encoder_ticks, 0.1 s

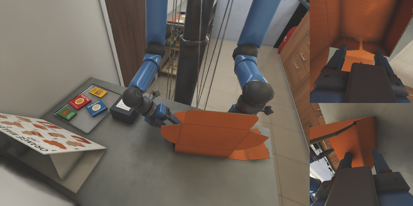R joints 12 0 92 45 -98 -4, 439 -133 90, 4 70 -71, -5 -71 -70, 56. L joints -16 6 97 0 -102 -78, 454 108 87, 0 0 -100, -100 6 0, 75. Torso joints 810. Base. Camera 791 -178 610, -68 -6 -73, -6 100 -2
2181,2053,3094,2554,938,2004,56,1868,2112,3150,2051,883,1165,75,810,0,0,2048

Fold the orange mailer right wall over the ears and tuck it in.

2125,2040,3127,2505,979,2055,56,1870,2111,3136,2052,892,1164,75,810,0,0,2048
